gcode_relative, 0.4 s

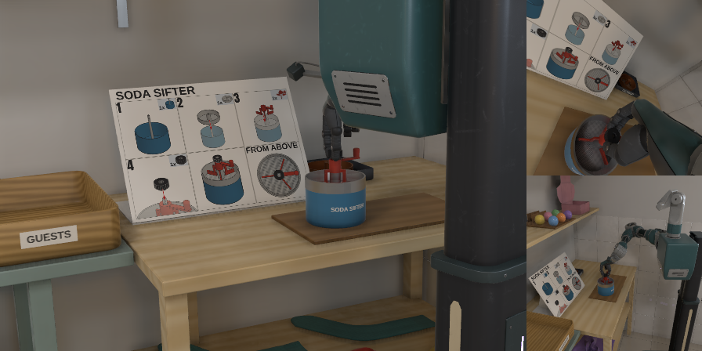R 427 -204 149, 0 2 -100, 83 -55 -1, 20, tips 17 28 124, 24 62 126, 7 63 125, -10 43 56, -22 42 51. Base. Camera -696 827 466, 77 -59 -23, -61 -79 -3

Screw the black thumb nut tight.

G91 G1 X-0.1 Y0.8 Z-0.3 A0.0 B-0.1 C-39.3 S4.8
M100 (thumb) -0.4 -2.6 0.9
M100 (index) 0.7 1.7 0.8
M100 (middle) -0.3 1.5 1.5
